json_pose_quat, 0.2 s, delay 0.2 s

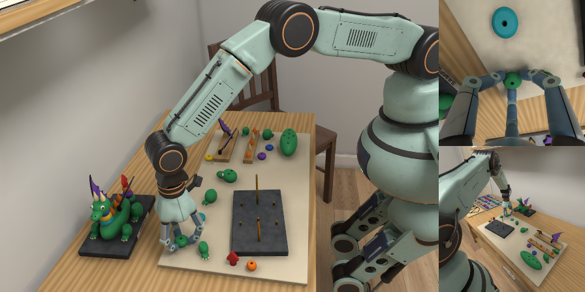R 513 357 30, 1 1 -100, -63 78 0, 31, tips 0 -22 148, 21 12 147, -21 12 147. Base. Camera 243 934 684, 22 -81 -54, -98 -20 -8
{"arm": {"position": [0.513, 0.357, 0.030], "rotation": [0.006, -0.335, 0.942, 0.001], "gripper": 0.031, "thumb": [0.000, -0.022, 0.148], "index": [0.021, 0.012, 0.147], "middle": [-0.021, 0.012, 0.147]}, "base": [0.000, 0.000, 0.000]}

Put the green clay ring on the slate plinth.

{"arm": {"position": [0.513, 0.357, 0.029], "gripper": 0.013, "thumb": [0.000, -0.009, 0.140], "index": [0.004, 0.002, 0.138], "middle": [-0.003, 0.002, 0.138]}}
